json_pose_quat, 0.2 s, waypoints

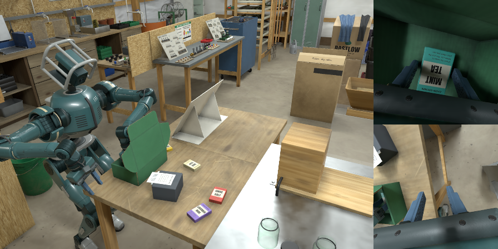R 520 -356 942, 22 26 -94, 5 -97 -25, 44. L 471 -59 821, 24 -1 -97, 0 -100 1, 71. Base. Camera 1345 -950 1696, -47 75 -46, 86 51 -4
{"right": {"position": [0.520, -0.356, 0.942], "rotation": [0.130, -0.985, -0.010, -0.112], "gripper": 0.044}, "left": {"position": [0.471, -0.059, 0.821], "rotation": [0.007, 0.993, 0.003, 0.121], "gripper": 0.071}, "base": [0.000, 0.000, 0.000]}

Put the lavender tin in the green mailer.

{"right": {"position": [0.520, -0.356, 0.943]}, "left": {"rotation": [0.007, 0.993, 0.003, 0.120], "gripper": 0.072}}
